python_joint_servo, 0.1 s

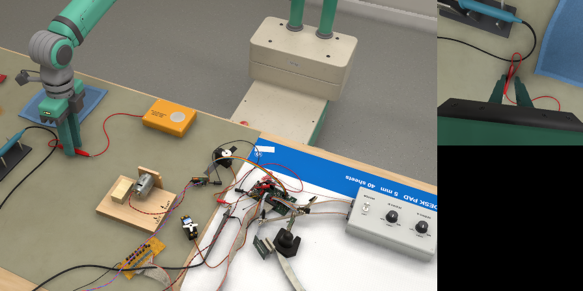R joints 35 77 -95 30 90 -69 -105, 835 -269 16, 12 3 -99, -98 -17 -13, 26. Camera 1425 413 912, -61 -29 -74, -42 91 0
arm.servo_j([0.606, 1.349, -1.663, 0.517, 1.578, -1.212, -1.828])
arm.gripper.move(0.026)

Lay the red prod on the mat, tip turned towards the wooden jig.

arm.servo_j([0.637, 1.381, -1.659, 0.603, 1.560, -1.240, -1.731])
arm.gripper.move(0.038)
